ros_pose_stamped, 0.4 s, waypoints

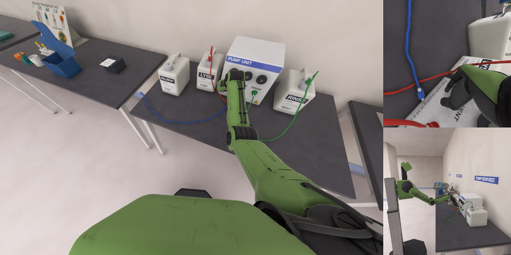R 747 -178 83, 51 -57 -64, 39 82 -43, 8, tips 15 31 124, 15 63 125, 7 44 75, -10 40 66. Base. Head 4 58. Camera 119 5 627, 53 4 -85, 7 -100 0
pose: {position: {x: 0.7466, y: -0.1785, z: 0.0827}, orientation: {x: 0.116, y: 0.899, z: -0.279, w: 0.317}}
gripper: {position: 0.0077}
thumb: {thumb_x: 0.0152, thumb_y: 0.0307, thumb_z: 0.1243}
index: {index_x: 0.0154, index_y: 0.0630, index_z: 0.1253}
middle: {middle_x: 0.0066, middle_y: 0.0437, middle_z: 0.0746}
ring: {ring_x: -0.0097, ring_y: 0.0403, ring_z: 0.0661}
base: {forward: 0.0000, left: 0.0000, turn_left: 0.000}
head: {pan: 0.071, tilt: 1.011}

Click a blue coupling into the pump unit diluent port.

pose: {position: {x: 0.7407, y: -0.1936, z: 0.0574}, orientation: {x: 0.229, y: 0.880, z: -0.240, w: 0.339}}
gripper: {position: 0.0137}
thumb: {thumb_x: 0.0152, thumb_y: 0.0269, thumb_z: 0.1243}
index: {index_x: 0.0147, index_y: 0.0670, index_z: 0.1250}
ring: {ring_x: -0.0097, ring_y: 0.0403, ring_z: 0.0662}
